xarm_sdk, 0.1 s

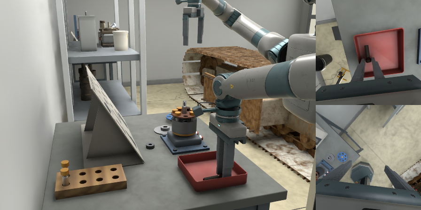R 441 -458 333, 0 0 -100, -64 -77 0, 128. L 473 292 27, 0 0 -100, 20 -98 0, 26. Base. Camera 703 1032 470, -5 -95 -30, -100 6 -1
right.set_servo_cartesian([441.5, -458.1, 332.8, -179.8, -0.1, -40.0])
right.set_gripper_position(850)
left.set_servo_cartesian([472.7, 291.9, 27.2, -179.8, 0.0, 11.6])
left.set_gripper_position(172)
base.move(0.0, 0.0, 0.0)

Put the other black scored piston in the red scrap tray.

right.set_servo_cartesian([441.4, -458.2, 332.8, -179.8, -0.1, -40.0])
left.set_servo_cartesian([473.3, 290.2, 60.8, -179.8, 0.0, 11.1])
